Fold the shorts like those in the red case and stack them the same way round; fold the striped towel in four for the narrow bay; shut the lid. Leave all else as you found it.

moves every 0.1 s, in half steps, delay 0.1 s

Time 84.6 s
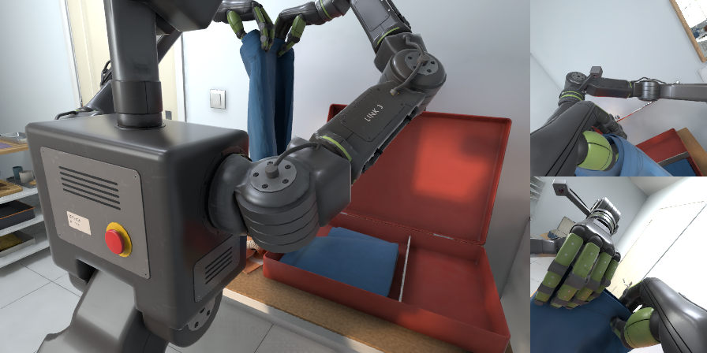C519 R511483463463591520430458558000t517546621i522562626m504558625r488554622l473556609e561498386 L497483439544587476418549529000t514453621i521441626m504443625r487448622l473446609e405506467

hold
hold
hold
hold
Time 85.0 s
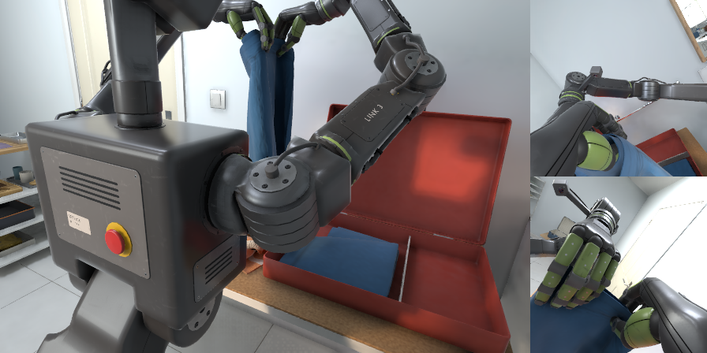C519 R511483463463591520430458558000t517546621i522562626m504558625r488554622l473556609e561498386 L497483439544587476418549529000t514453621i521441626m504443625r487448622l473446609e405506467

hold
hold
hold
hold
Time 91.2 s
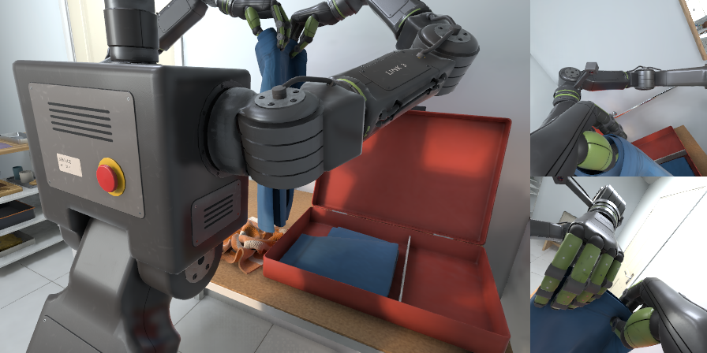C519 R520483463466593514430465563000t517546621i522562626m504558625r488554622l473556609e569488383 L507481440536590475414542529000t514453621i521441626m504443625r487448622l473446609e408493470

R538500504489504495500 L540490500500500512500
R538498504489504495500 L540486500499502509500
R538498504489504495500 L541488503499502509500
R538498504489504495500 L542488501501500510500
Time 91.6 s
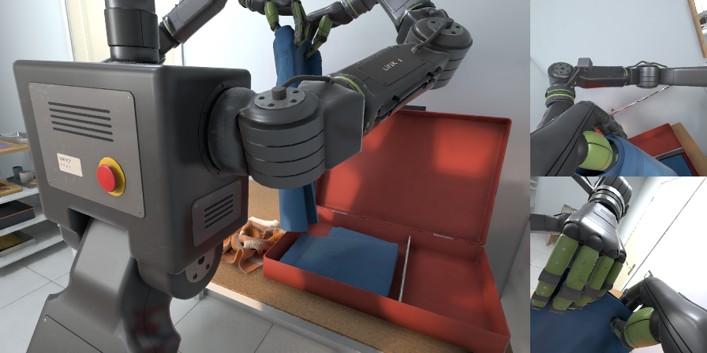C519 R529483464469595506431473567000t517546621i522562626m504558625r488555622l473556609e567485385 L516479441528592474411535529000t514453621i521441626m504443625r487448622l473446609e420488468

R537498502491502496500 L539488502501500510500
R529498503492502497500 L531490501499500509500
R519498503493502496500 L520492499498500506500e529482485
R509498501 L507494497
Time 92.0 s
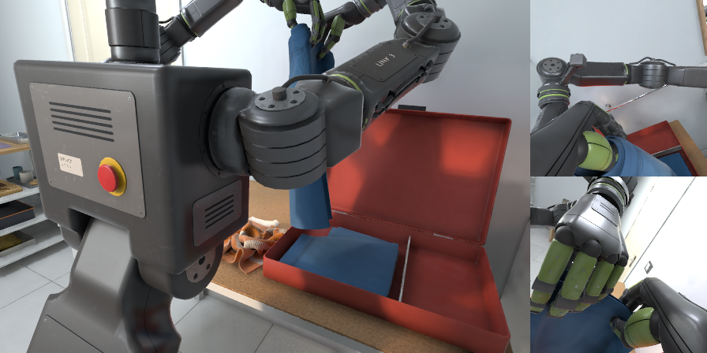C519 R537484465471596500432479570000t517546621i522562626m504558625r488555622l473556609e563483388 L524478442521594473409528529000t514453621i521441626m504443625r487447622l473446609e431484464

R498498499 L498494496
hold
hold
hold
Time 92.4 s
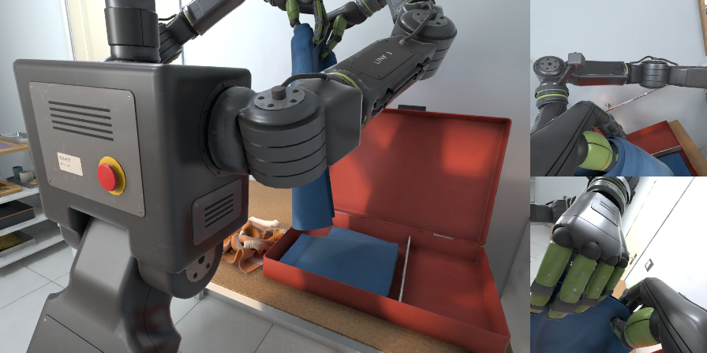C519 R538484465472596499431481570000t517546621i522562626m504558625r488555622l473556609e562482388 L525478442520594473409528529000t514453621i521441626m504443625r487447623l473446609e432482463

hold
hold
hold
hold
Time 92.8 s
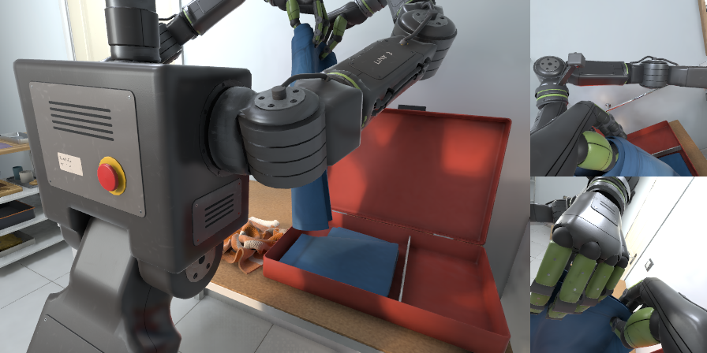C519 R538484465472596499431481570000t517546621i522562626m504558625r488555622l473556609e562482388 L525478442520594473409528529000t514453621i521441626m504443625r487447623l473446609e432482463

hold
hold
hold
hold
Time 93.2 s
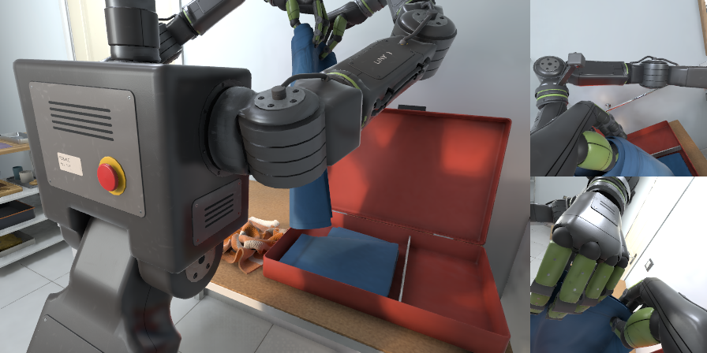C519 R538484465472596499431481570000t517546621i522562626m504558625r488555622l473556609e562482388 L525478442520594473409528529000t514453621i521441626m504443625r487447623l473446609e432482463

hold
hold
hold
hold
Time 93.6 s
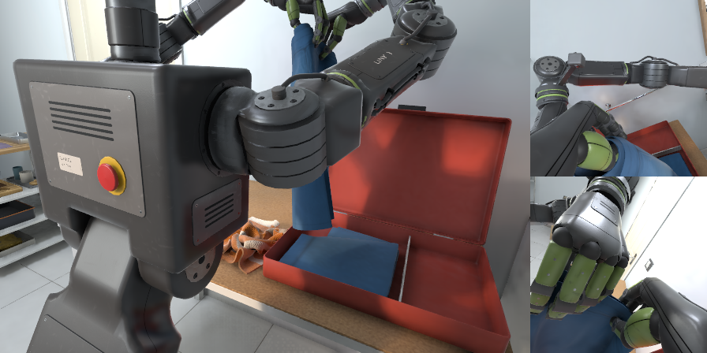C519 R538484465472596499431481570000t517546621i522562626m504558625r488555622l473556609e562482388 L525478442520594473409528529000t514453621i521441626m504443625r487447623l473446609e432482463

hold
hold
hold
hold
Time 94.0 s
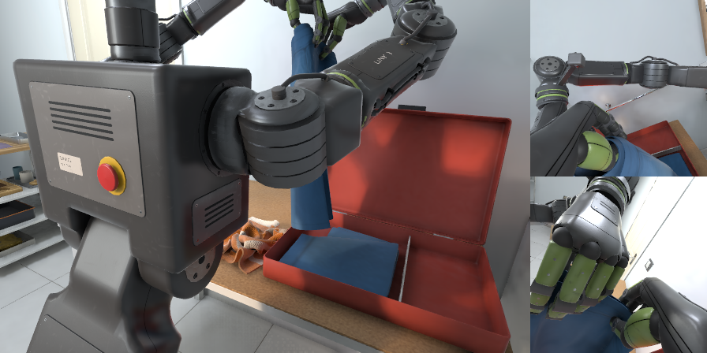C519 R538484465472596499431481570000t517546621i522562626m504558625r488555622l473556609e562482388 L525478442520594473409528529000t514453621i521441626m504443625r487447623l473446609e432482463

hold
hold
hold
hold
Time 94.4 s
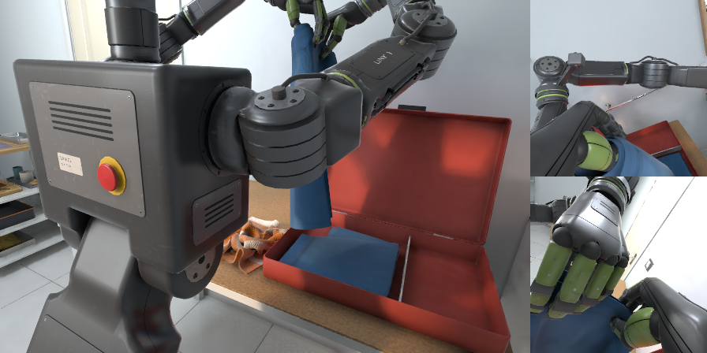C519 R538484465472596499431481570000t517546621i522562626m504558625r488555622l473556609e562482388 L525478442520594473409528529000t514453621i521441626m504443625r487447623l473446609e432482463

hold
hold
hold
hold
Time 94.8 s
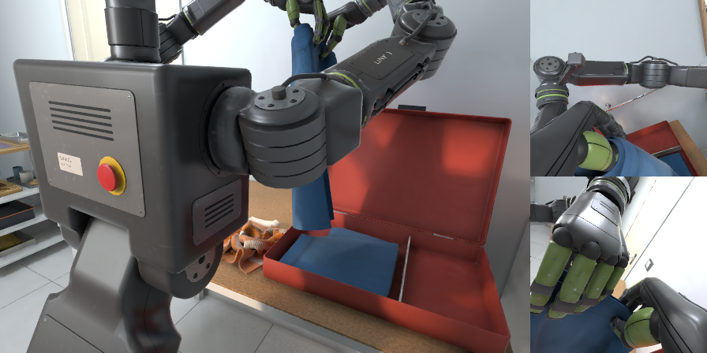C519 R538484465472596499431481570000t517546621i522562626m504558625r488555622l473556609e562482388 L525478442520594473409528529000t514453621i521441626m504443625r487447623l473446609e432482463

hold
hold
hold
hold
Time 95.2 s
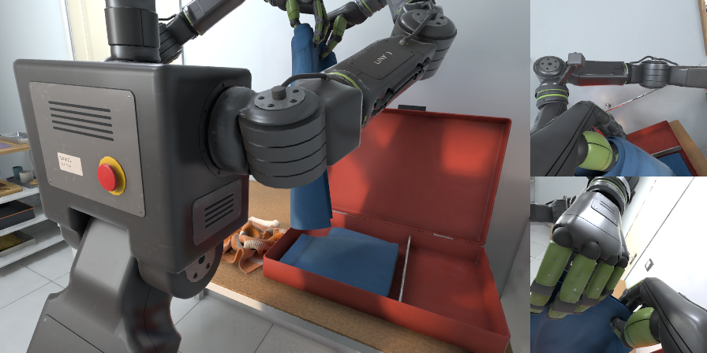C519 R538484465472596499431481570000t517546621i522562626m504558625r488555622l473556609e562482388 L525478442520594473409528529000t514453621i521441626m504443625r487447623l473446609e432482463

hold
hold
hold
hold
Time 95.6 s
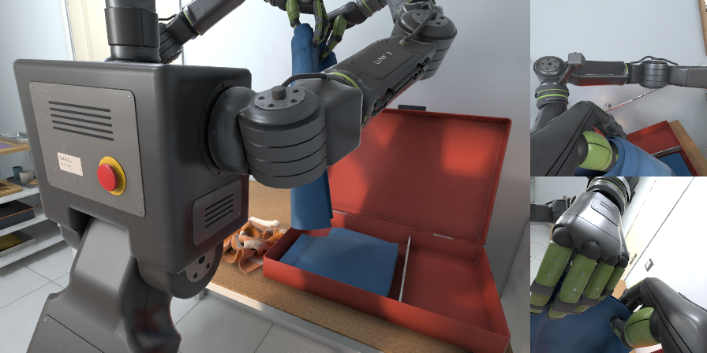C519 R538484465472596499431481570000t517546621i522562626m504558625r488555622l473556609e562482388 L525478442520594473409528529000t514453621i521441626m504443625r487447623l473446609e432482463

hold
hold
hold
R499498494501498498500 L497498493502502501500
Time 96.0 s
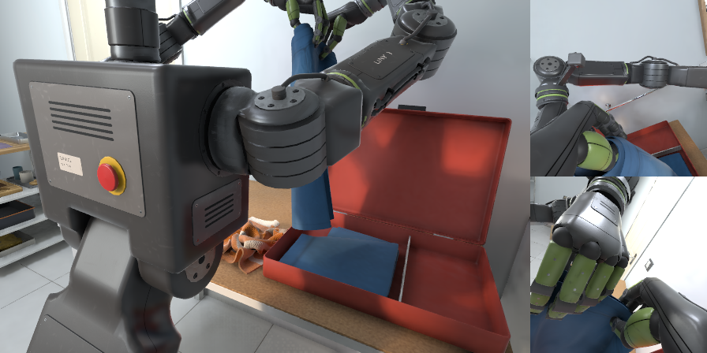C519 R538484465472596499431481570000t517546621i522562626m504558625r488555622l473556609e562482388 L525478442520594473409528529000t514453621i521441626m504443625r487447623l473446609e432482463

R501500491501494496500 L500500488505506503500
R504502486502490494500 L505502482508510505500
R507502483503486492500 L508506477510510507500
R510504480501484491500 L509508475512512508500
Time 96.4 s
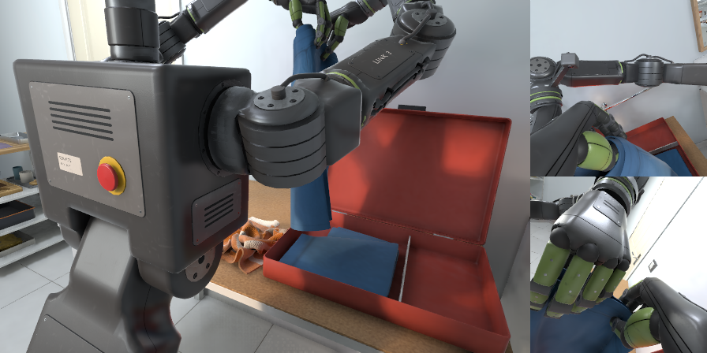C519 R539484463475597498427482566000t517546621i522562626m504558625r488555622l473556609e562482388 L526479440516596476409524535000t514453621i521441626m504443625r487447623l473446609e435481462

R509504479501484491500 L511508476512512508500
R508504481502484489500 L508508477512512508500
R508504481502484489500 L508508477512512508500
R505502482501484491500t501519490 L508508477511512509500
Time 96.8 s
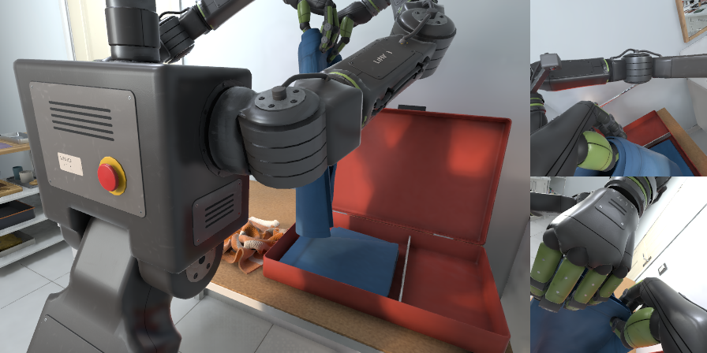C519 R542486460481598497419486558000t517546621i522562626m504558625r488554622l473556609e562482389 L529481436509598482411516543000t514453621i521441626m504443625r487447622l473446609e441479458

R505502482501484491500 L508508477511514509500
R506504480502484489500 L509508475510514507500
R506504480502486489500 L508508477510512507500e525484473
R504502483501488491500 L505506482508510505500e518480476
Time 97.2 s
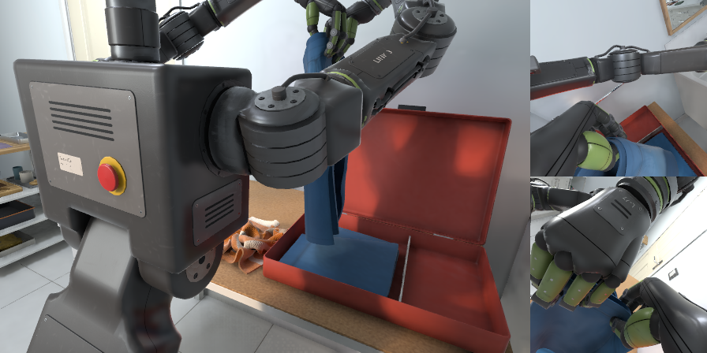C519 R545487455490599496412492546000t517546621i522562626m504558624r488554622l473556609e562481388 L532484431500600490416505553000t514453621i521441626m504443625r487447622l473447609e448477453

R500500488500492493500 L502502487507506504500e513484480
L500500493
R497500498500498500500
R496498499
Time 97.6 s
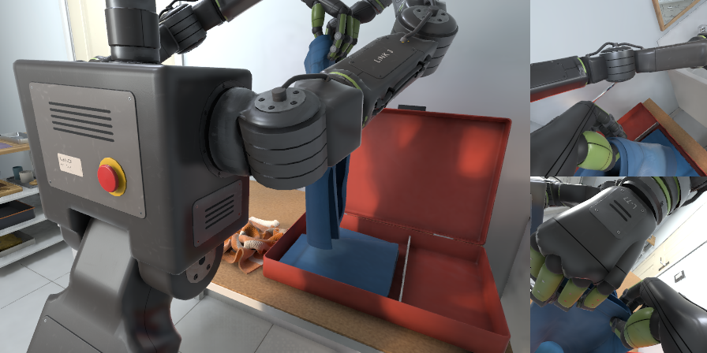C519 R546487454494600496409496542000t517546621i522562626m504558624r488554622l472556609e562481388 L533485430497600494417501556000t514453621i521441626m504443625r487447622l473447609e451473449

hold
L495496497
hold
hold
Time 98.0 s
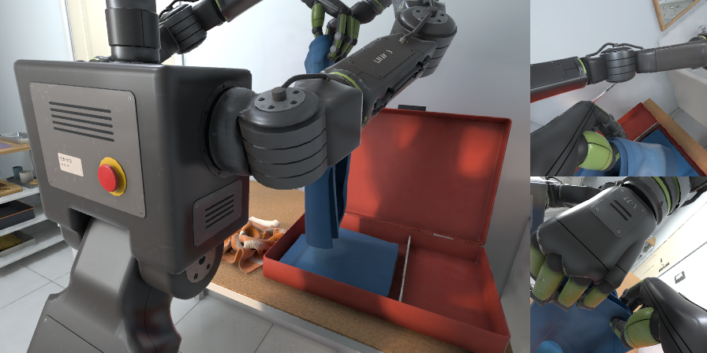C519 R546487454493600496409495541000t517546621i522562626m504558624r488554622l473556609e562481388 L533485430497600494417501556000t514453621i521441626m504443625r487447622l473447609e451473449

hold
hold
hold
hold
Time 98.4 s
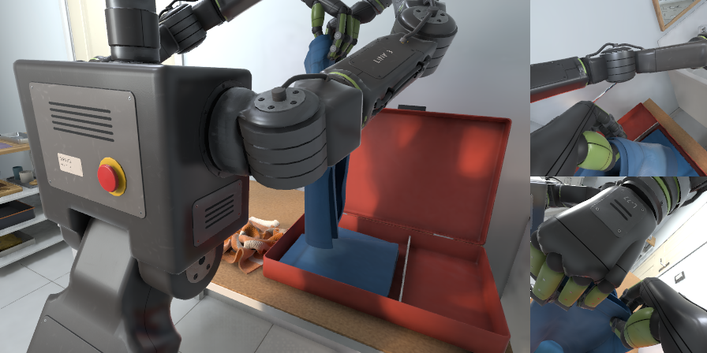C519 R546487454493600496409495541000t517546621i522562626m504558624r488554622l472556609e562481388 L533485430497600494417501556000t514453621i521441626m504443625r487447622l473447609e451473449

hold
hold
hold
R497498498
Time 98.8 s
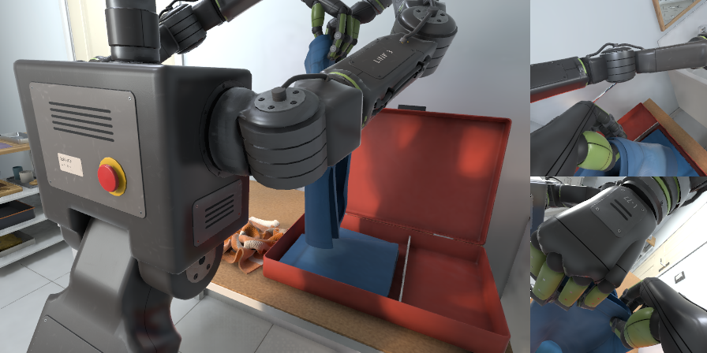C519 R546487454493600496409495541000t517546621i522562626m504558624r488554622l473556609e562481388 L533485430497600494417501556000t514453621i521441626m504443625r487447622l473447609e451473449

hold
hold
R491494496502502501500 L491494496501500498500
R486488493505504503500 L484490492501498496500
R480482487507506507500e518500480 L474486488500496493500
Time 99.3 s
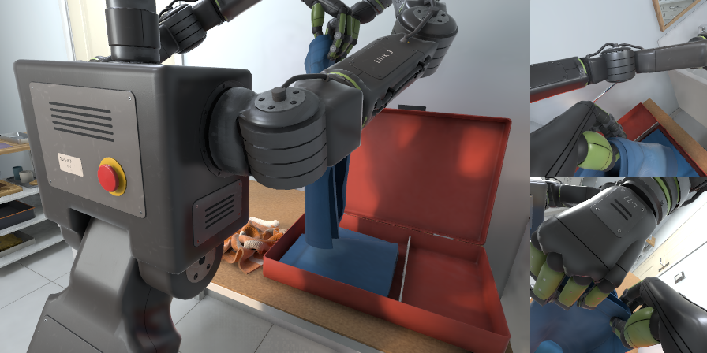C519 R546487454493600497409495542000t517546621i522562626m504558624r488554622l473556609e562481388 L533485429497600494417501556000t514453621i521441626m504443625r487447622l473447609e450473449

R473478482508508510500e522502474 L469482485498494492500
R470474480510508511500 L466480483499492490500
R469474482510508511500 L466480483499492490500
R470474483510508511500 L467480485499494490500
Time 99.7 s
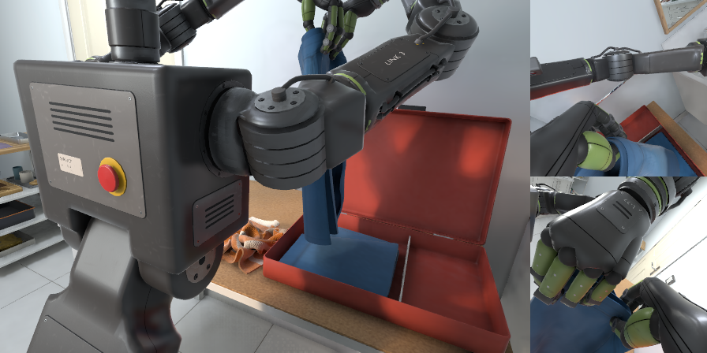C519 R541483451486599503412486546000t517546621i522562626m504558624r488554622l473556609e567482382 L528482427504600494415506553000t514453621i521441626m504443625r487447622l473447609e443473454

R470476483511508512500 L468482486499494490500
R474478485510508511500 L473484487498494492500
R482484488506506509500 L479488489499496494500
R488490492 L486492493499498497500
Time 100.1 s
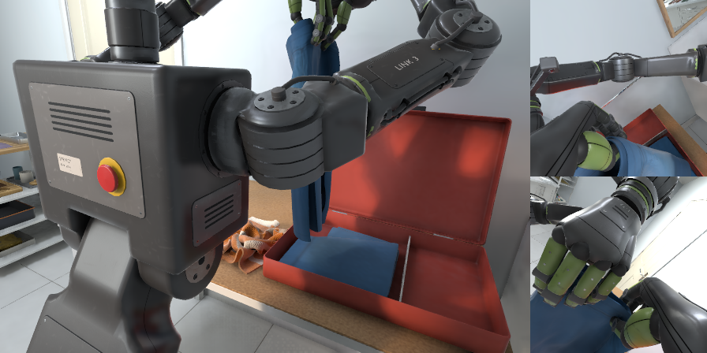C519 R535479448479597511417476550000t517546621i522562626m504558624r488554622l473556609e571484376 L522478424511599494413513548000t514453621i521441626m504443625r487448622l473447609e435472457

hold
hold
hold
R496496499
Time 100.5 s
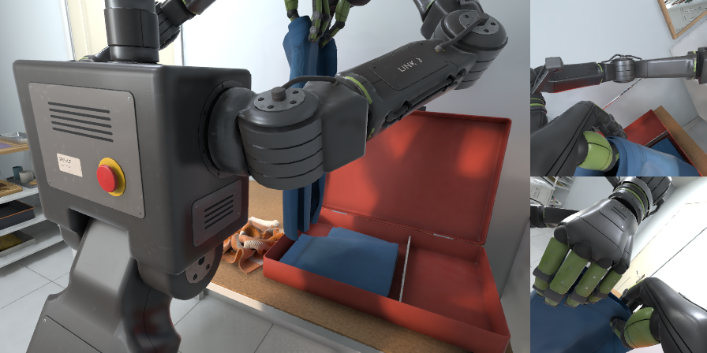C519 R534478447477596513418474550000t517546621i522562626m504558624r488554622l473556609e572484375 L521478423512599494413514548000t514453621i521441626m504443625r487448622l473447609e433472457

hold
L494496498
hold
hold
